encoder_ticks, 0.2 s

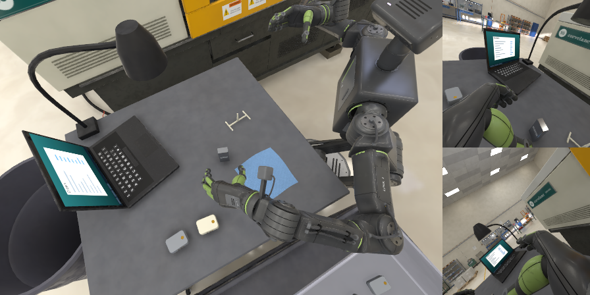R joints 86 34 -41 144 -140 78 -43, 351 12 1286, 25 96 -10, 95 -22 24, 96, tips 15 -12 123, 21 106 124, 4 106 125, -13 107 122, -28 104 102. L joints 81 97 -51 88 119 -66 36, 428 496 1176, 34 -72 -61, -91 -42 -1, 78, tips 15 0 124, 21 -93 125, 4 -94 126, -13 -94 122, -28 -95 107. Torso joints 363. Camera 313 684 1746, 23 -40 -89, -95 -31 -11
3024,2436,1577,3683,460,2935,1563,96,15,-12,123,21,106,124,4,106,125,-13,107,122,-28,104,102,2974,3157,1464,3044,3406,1297,2453,78,15,0,124,21,-93,125,4,-94,126,-13,-94,122,-28,-95,107,363

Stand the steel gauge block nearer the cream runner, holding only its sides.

3024,2436,1577,3683,460,2935,1563,96,15,-12,123,21,106,124,4,106,125,-13,107,122,-28,104,102,2975,3156,1467,3045,3403,1294,2457,78,15,0,124,21,-93,125,4,-93,125,-13,-94,122,-28,-94,107,363
